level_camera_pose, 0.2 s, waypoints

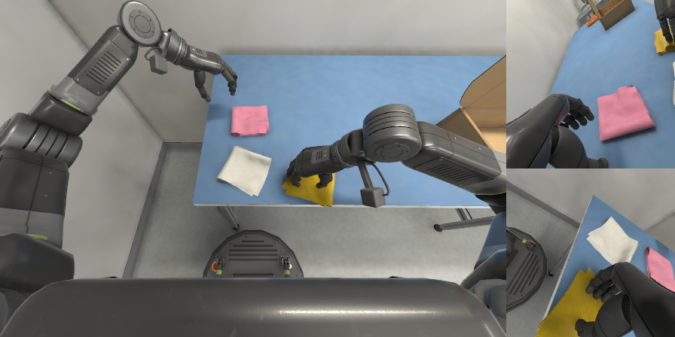R 150 428 169, 19 98 -5, -95 20 23, 40, tips 15 19 125, 21 74 126, 3 74 125, -12 75 121, -27 77 109. L -101 355 430, 13 99 3, -95 13 -28, 60, tips 15 -9 124, 21 -84 125, 4 -84 125, -13 -85 122, -27 -87 109. Base. Head 0 54. Camera 1249, 0 89 45, 100 0 0
R538607292519598495405520523040t500500500i500500500m500500500r500500500l500500500 L475589358513599503405513472060t500500500i500500500m500500500r500500500l500500500 B500500500 E500500

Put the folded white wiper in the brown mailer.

R538607292519598495405520523042i500502500m501500500 L475586353514599501401514495059 E500499
